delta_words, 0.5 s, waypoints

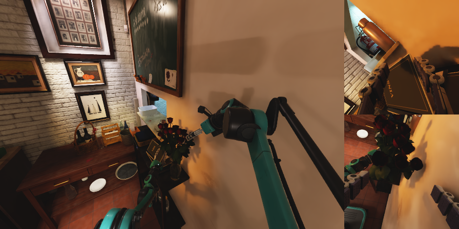R 130 321 512, -30 73 61, 85 -9 52, 116. L -87 668 774, 21 -9 97, 81 58 -12, 54. Camera 1801, 0 38 92, 100 0 0

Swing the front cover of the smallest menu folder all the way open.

R near 1 tipaway 0 L left 39 up 4 near 22 tipnear 8 tipright 23 close 1
